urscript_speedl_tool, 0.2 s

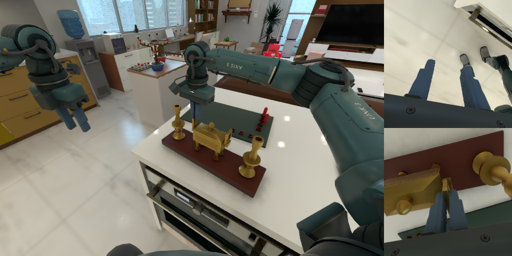R 14 308 459, -1 100 1, -80 -1 60, 6. L -324 261 343, 0 100 0, 97 0 -23, 38. Base. Head -22 38. Camera 485, 0 62 79, 100 0 0

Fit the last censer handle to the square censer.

speedl(in_tool([0.000, 0.000, 0.022, 0.00, 0.00, 0.00]), a=5) # right
rq_move(254) # right
speedl(in_tool([0.000, 0.000, 0.000, 0.00, 0.00, 0.00]), a=5) # left
rq_move(166) # left
set_base([0.000, 0.000, 0.00])
set_head([0.00, 0.00])
